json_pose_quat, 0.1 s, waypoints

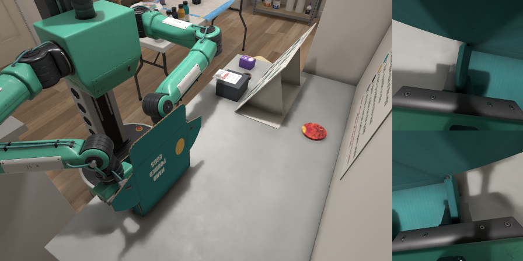R 598 -366 23, 30 1 -95, 1 -100 -1, 9. L 594 -146 23, 28 1 -96, 1 -100 0, 9. Base. Camera 965 -535 689, -42 56 -71, 81 59 -1
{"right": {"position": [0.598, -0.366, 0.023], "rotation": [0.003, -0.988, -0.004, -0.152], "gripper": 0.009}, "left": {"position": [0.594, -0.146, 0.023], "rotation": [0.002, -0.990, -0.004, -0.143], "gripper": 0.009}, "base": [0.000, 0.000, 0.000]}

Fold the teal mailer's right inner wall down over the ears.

{"right": {"position": [0.600, -0.385, 0.023], "rotation": [0.006, -0.988, -0.003, -0.152], "gripper": 0.000}, "left": {"position": [0.596, -0.162, 0.022], "rotation": [-0.001, -0.989, -0.005, -0.149], "gripper": 0.000}, "base": [0.000, 0.000, -0.001]}
